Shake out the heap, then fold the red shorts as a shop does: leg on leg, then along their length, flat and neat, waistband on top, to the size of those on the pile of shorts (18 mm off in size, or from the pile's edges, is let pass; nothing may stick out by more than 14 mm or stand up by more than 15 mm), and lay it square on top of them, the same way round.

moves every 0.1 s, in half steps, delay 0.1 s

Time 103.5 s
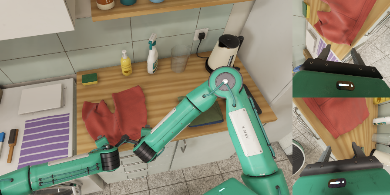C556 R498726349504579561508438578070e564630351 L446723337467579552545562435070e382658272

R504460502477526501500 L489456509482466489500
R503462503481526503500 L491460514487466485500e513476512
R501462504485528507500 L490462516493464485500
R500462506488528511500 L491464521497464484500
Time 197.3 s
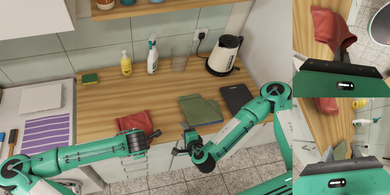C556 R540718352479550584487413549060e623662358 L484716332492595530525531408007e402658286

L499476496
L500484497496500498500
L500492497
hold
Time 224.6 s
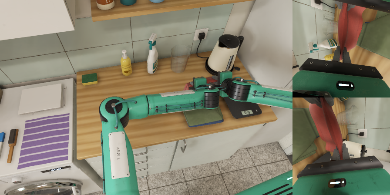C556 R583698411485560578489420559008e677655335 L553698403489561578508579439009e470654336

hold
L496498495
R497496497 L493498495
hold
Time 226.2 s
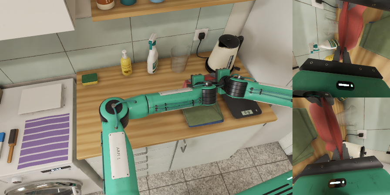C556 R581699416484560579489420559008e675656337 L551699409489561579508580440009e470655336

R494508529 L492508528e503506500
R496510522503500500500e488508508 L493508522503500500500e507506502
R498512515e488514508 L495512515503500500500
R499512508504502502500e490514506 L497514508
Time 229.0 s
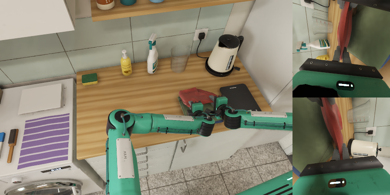C556 R585729401484549585492413549008e679674331 L555728394490550586506587450009e472673335

R501504492 L498502491
R500500494502500499500 L498500494
hold
hold
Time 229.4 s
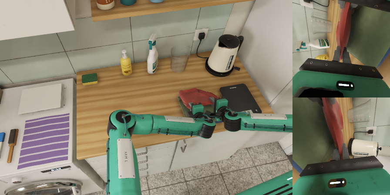C556 R585730400484548586492412548008e679675330 L555729393489550586506587451009e473674335

hold
R500498497 L497498497
R500500494 L498500494
R501504492 L498502491
R502506487 L499504487503500500500
R503508482503500500500 L500508484
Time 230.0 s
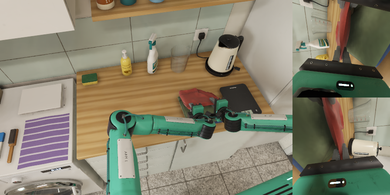C556 R585730400484548586491413548008e679675330 L555729392489550586506587451009e473675335

R504510478 L501512480503500500500
R506512476503500500500 L500512479
R506512476503500500500e503506495 L502512477504500502500
R506512476504502502500e503506495 L502512477
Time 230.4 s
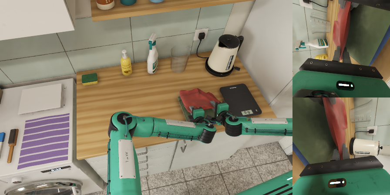C556 R586732396484547586492412547008e680677328 L556732389489548587506588452009e474677334

R506512476 L502512477
R505514475503500500500 L500512479503500500500
R505512475 L500512476
R505510475503500500500 L500512476
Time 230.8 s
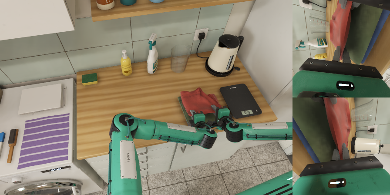C556 R587736391484545588493411545008e681679327 L557735385489546588506589454009e475679334

R504512478 L500512479501498502500
R504510480 L499510480
R504508483502500499500 L498508483
R502504487 L498504489
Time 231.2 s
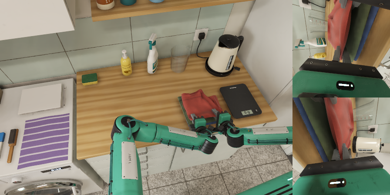C556 R588738386483544588493410544008e682681325 L558738380489545588505589455009e476682333

R502504490 L496502493501500502500
hold
R500502494 L496500495500500500500
hold
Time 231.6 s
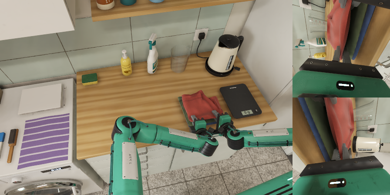C556 R588739385483543589492410543008e683682324 L558739379489545589505589456009e477683333

hold
R502494496500500500520 L496492498500498500519
R502486496 L496486498
R500482497 L496488495e498486504
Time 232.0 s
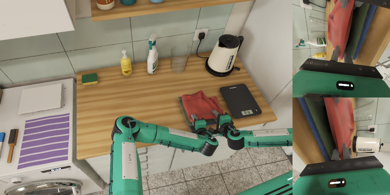C556 R588738385483543589493410542019e683682324 L558737379489544589506590456026e477683333

R499492493 L498492494e500492503
R499494490 L499492493e501496502
R501494486 L501494486
R503496479 L503496479
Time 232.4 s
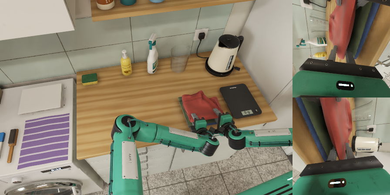C556 R589737384484544589493410543028e684681324 L558736378488545589506589456028e477681333

R502498472 L503498470
R504498465 L505498466
R504498462e508498493 L505498464
R506500458 L507498459
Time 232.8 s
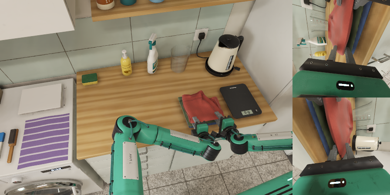C556 R590736378483544588493410543028e685681322 L559736372488545589506589455028e477682333

R507500457 L507498457
R507500457 L506500455
R507498459 L504500459e513506499
R503498473 L503498473
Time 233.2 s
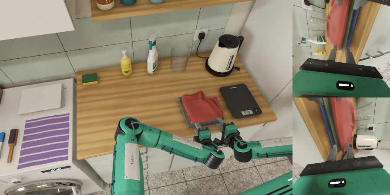C556 R591736370483543589493410543028e687682319 L561736364488545589506589455028e480685333

hold
L497498497500500500500
hold
hold
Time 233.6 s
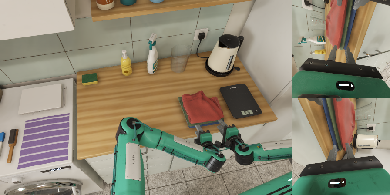C556 R592736368483544588493410543028e688682318 L561736362488545589506589455028e481685333

hold
L502498499
hold
hold
hold
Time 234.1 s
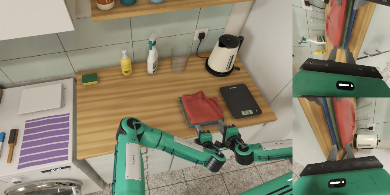C556 R592736368483544588493410543028e688682318 L561736362488545589506589455028e481685333

R499496498497500500500 L497496497497500500500
R500492497494500500500 L497492497496500498500
R503484497490500498500 L498484494492500499500
R503478497486500496500 L496478493487500498500
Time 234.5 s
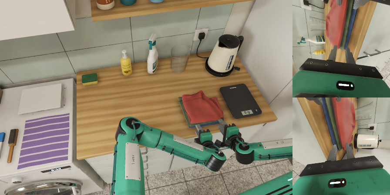C556 R592736368484546587492411546028e688681318 L561735362489547588506588453028e480685333

R505470496483498496500 L495470491482498497500
R506464498478498496500 L492466491479498497500
R509462498475498495500 L494464490476498497500
R509462498475498495500 L494464490476498497500
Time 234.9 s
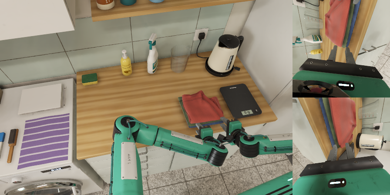C556 R594730367484558580489419558028e691675317 L560729360489559580508581442028e477682333

R511464498475500495500 L492464491476498497500
R511466498475500495500e507458499 L492466491478498496500
R513468499473498494500e509458498 L492468494475496495500
R513468502475498493500e506460500 L490470495475496495500
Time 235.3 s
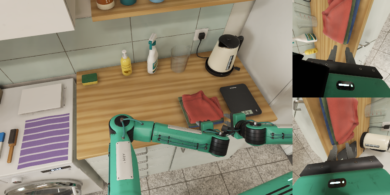C556 R596724367486571569487430570028e693666316 L559723359489571570510571430028e474680333

R511468506475500495500e500470503 L489470499475498495500
R511468512475500495500e495472507 L486470505476498494500
R510470518473498494500 L484470512475498495500
R508470525475498493500 L482470516475498495500
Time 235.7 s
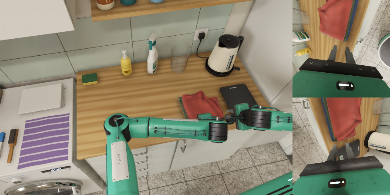C556 R599718369488583554484444582028e694659316 L557717359490583555514556419028e470678333

R508472530476500494500 L482472521473496494500e482482500
R508472533475500495500 L480472526473496494500e479464503
R509472537475500495500 L478472527476498494500e479458503
R507474536476498494500 L477474528478498496500e486468502
